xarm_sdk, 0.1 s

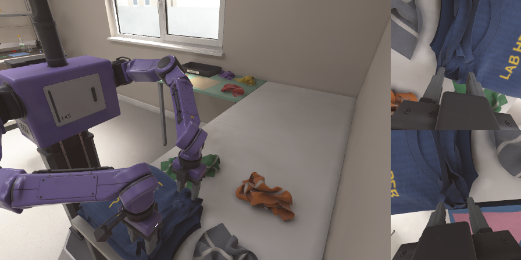R 601 -157 883, -7 0 -100, 100 5 -7, 44. L 589 49 883, -7 -1 -100, -100 -5 7, 44. Base. Camera 907 -357 1416, -50 70 -50, 81 58 0
right.set_servo_cartesian([601.4, -157.2, 883.2, -176.3, 0.0, 93.1])
right.set_gripper_position(400)
left.set_servo_cartesian([589.3, 49.1, 883.1, 176.0, -0.2, -87.0])
left.set_gripper_position(399)
base.move(0.0, 0.0, 0.0)

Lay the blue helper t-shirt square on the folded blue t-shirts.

right.set_servo_cartesian([586.8, -150.5, 895.7, -174.0, -0.1, 92.3])
right.set_gripper_position(368)
left.set_servo_cartesian([578.2, 43.1, 895.3, 173.9, -0.1, -87.7])
left.set_gripper_position(367)
